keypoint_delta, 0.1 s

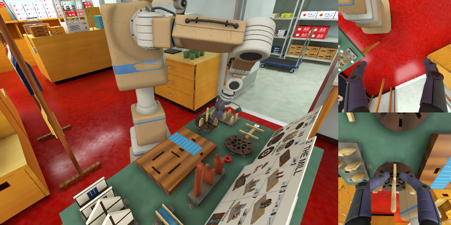R 215 509 691, -18 97 18, -72 0 -70, 21, tips 0 -19 146, 0 18 147. L 69 234 1212, 0 100 0, -27 0 96, 126, tips 0 75 146, 0 -74 147. Base. Camera 597, -2 55 84, 100 4 0

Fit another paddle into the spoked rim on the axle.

R500483500504501503497501497t500501500i500501500 L500500500 B500500500
